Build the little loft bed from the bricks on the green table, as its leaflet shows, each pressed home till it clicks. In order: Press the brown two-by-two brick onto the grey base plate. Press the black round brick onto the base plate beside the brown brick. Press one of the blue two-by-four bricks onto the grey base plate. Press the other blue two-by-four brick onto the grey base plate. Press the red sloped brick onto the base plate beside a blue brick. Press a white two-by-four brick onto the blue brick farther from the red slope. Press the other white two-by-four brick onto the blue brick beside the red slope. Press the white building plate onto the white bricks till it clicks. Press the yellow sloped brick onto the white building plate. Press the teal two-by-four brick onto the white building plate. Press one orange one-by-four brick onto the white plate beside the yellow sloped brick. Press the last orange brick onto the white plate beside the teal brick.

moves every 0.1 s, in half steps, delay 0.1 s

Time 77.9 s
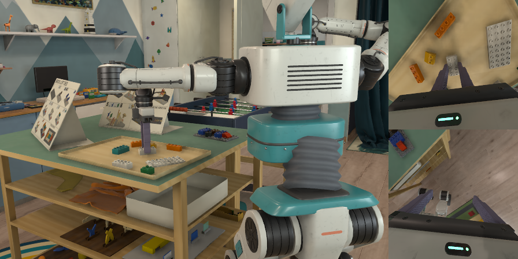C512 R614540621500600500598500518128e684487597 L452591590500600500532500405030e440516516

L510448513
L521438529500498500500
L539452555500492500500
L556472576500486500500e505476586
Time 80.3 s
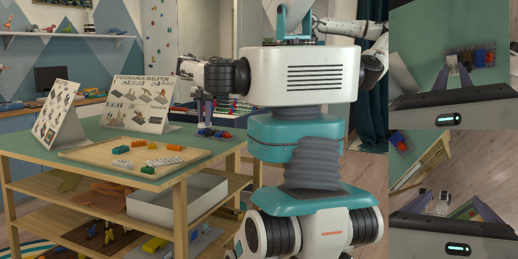C512 R614540621500600500598500518128e684487597 L511583667500600500575500433030e494513594

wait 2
L500506500
L500514500
L498516500
L500512500
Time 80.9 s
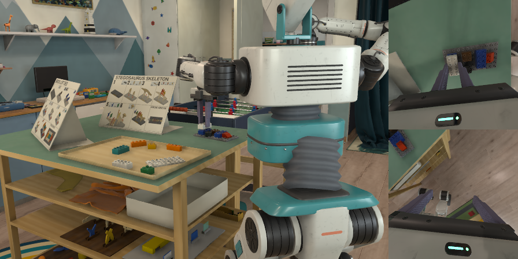C512 R614540621500600500598500518128e684487597 L511585667500600500575500433030e494514594

L500506500
hold
hold
L502502500
L502498500
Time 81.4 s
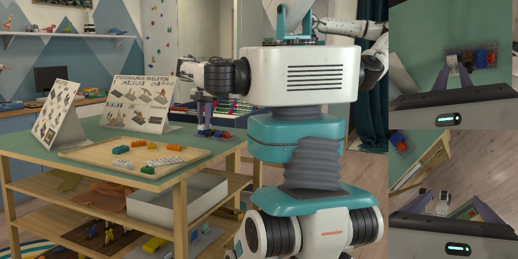C512 R614540621500600500598500518128e684487597 L511585667500600500575500433030e494514594

hold
L500500500
L500504500
L500508500
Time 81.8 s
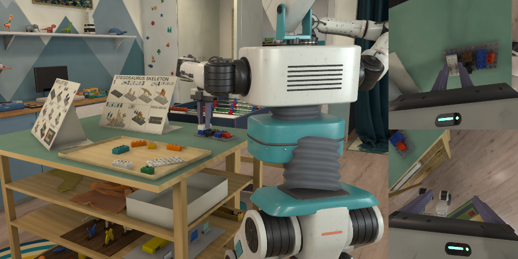C512 R614540621500600500598500518128e684487597 L511586667500600500575500433030e494514594

L500514500
L500522500
L500532500
L500544500
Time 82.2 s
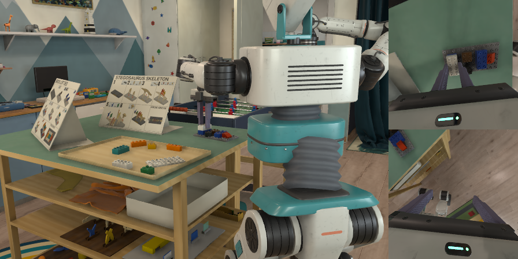C512 R614540621500600500598500518128e684487597 L511586667500600500575501433030e494515594

L500542500
hold
hold
L500522498
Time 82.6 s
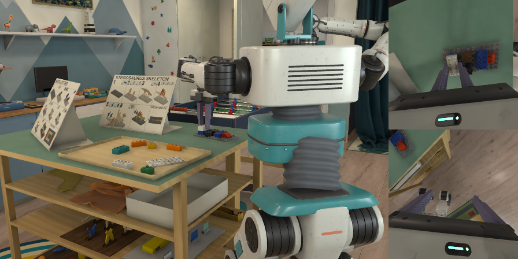C512 R614540621500600500598500518128e684487597 L511587667500600500575500433030e495515594

L500506498500500500512
L500502498
hold
L500500500
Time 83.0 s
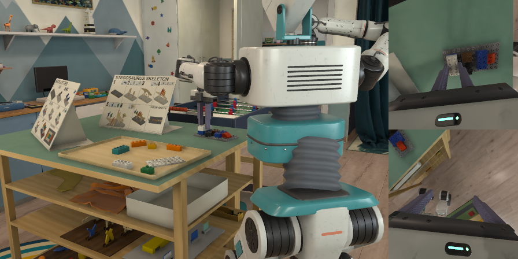C512 R614540621500600500598500518128e684487597 L511587667500600500575500433032e493515594

hold
hold
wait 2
L500488500
L499472496500500500538
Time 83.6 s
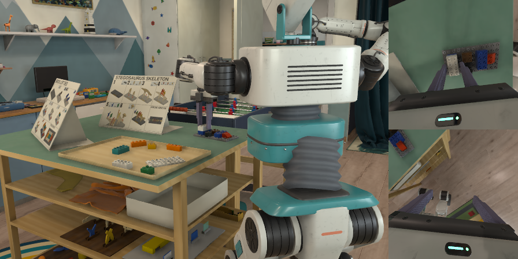C512 R614540621500600500598500518128e684487597 L511586667500600500575500433042e493514594

L489454481
L476448463500498500500
L460462437e414464457
L451484419498496498500
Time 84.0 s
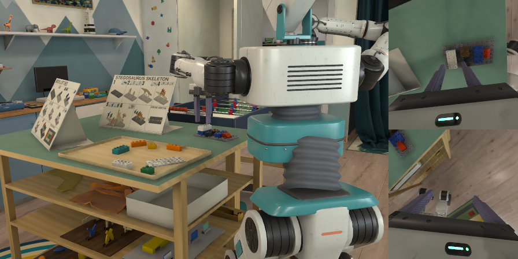C512 R614540621500600500598500518128e684487597 L507577661499600501575501434074e481507588

L445498409498496498500
L445502407498496500500
L445504407498494500500
L445504409
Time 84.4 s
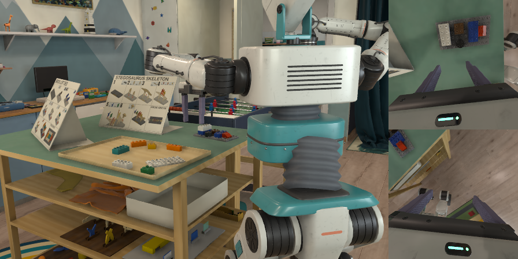C512 R614540621500600500598500518128e684487597 L496576642499600501577501436080e461506572

L443506410498496498500
L443506408498494498500
L443504408498494500500
L445504409498496500500
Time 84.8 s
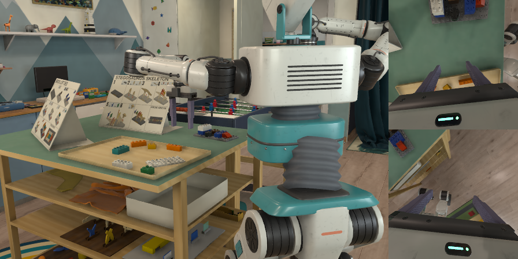C512 R614540621500600500598500518128e684487597 L483577622500600501580500439080e448507552

L445504409498496500500
L443504410498496500500
L443504410498496500500
L445504409498494500500
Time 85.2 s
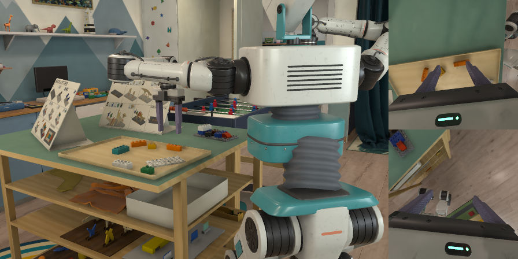C512 R614540621500600500598500518128e684487597 L471578603500600501581501442080e441511530

L445504409
L445504409498496500500
L445504409498494500500
L446502411
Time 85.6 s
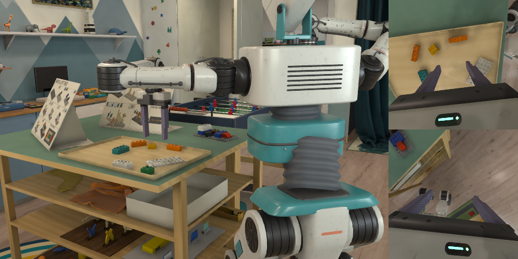C512 R614540621500600500598500518128e684487597 L459578583500600501583501445080e441517507

L445504409498496500500e527532403
L443504410498494500500e532536408
L446506411e537534415
L448510415498496500500
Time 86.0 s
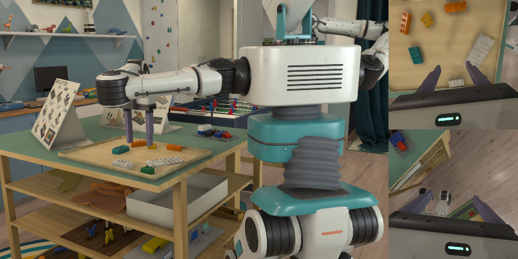C512 R614540621500600500598500518128e684487597 L446579563500600501585500448080e448524486

L456518428
L465522445
L479522467
L489520483
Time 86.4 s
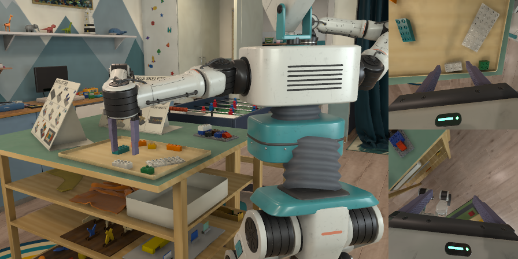C512 R614540621500600500598500518128e684487597 L437583549500600500586500449080e454527476

L497512494
hold
L500500500
hold
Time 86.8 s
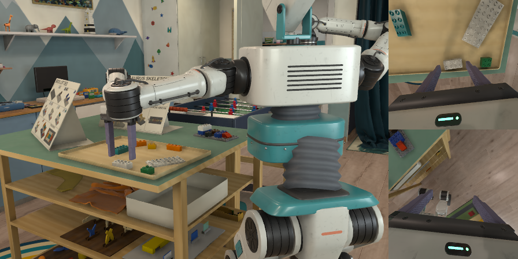C512 R614540621500600500598500518128e684487597 L437585548500600500586500449080e455527476

L500502500
L500512500
L500524500500498500500e502508500
L500530500
L500528502500500500471
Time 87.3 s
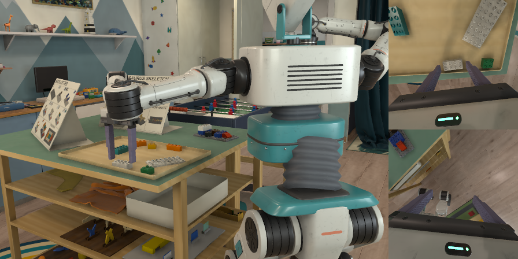C512 R614540621500600500598500518128e684486597 L437589548500600500587500450080e455528475

L500518500
L500508500
hold
hold
